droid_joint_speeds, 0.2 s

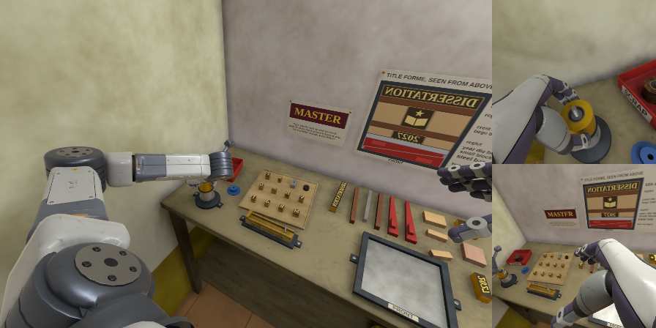R joints 72 38 -42 124 -105 73 -100, 459 -3 414, -13 73 -67, 97 23 6, 96, tips 15 -12 123, 21 106 124, 4 106 125, -13 107 122, -28 104 102. L joints 44 79 -62 104 -145 95 -34, 457 593 98, 31 22 -92, 37 -92 -10, 47, tips 16 -14 124, 24 -77 125, 6 -76 125, -10 -43 56, -22 -42 51. Torso joints 692. Camera 114 60 627, 59 55 -59, 68 -73 0

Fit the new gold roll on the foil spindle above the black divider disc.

[0.00, 0.01, 0.00, 0.00, 0.00, 0.00, 0.00, 0.00, 0.000, 0.000, 0.000, 0.000, 0.000, 0.000, 0.000, 0.000, 0.000, 0.000, 0.000, 0.000, 0.000, 0.000, 0.000, 0.04, 0.02, 0.03, 0.03, 0.03, 0.04, -0.05, 0.46, -0.001, 0.024, 0.000, 0.001, -0.027, -0.001, 0.000, -0.027, 0.000, 0.000, 0.000, 0.000, 0.000, 0.000, 0.000, 0.000]
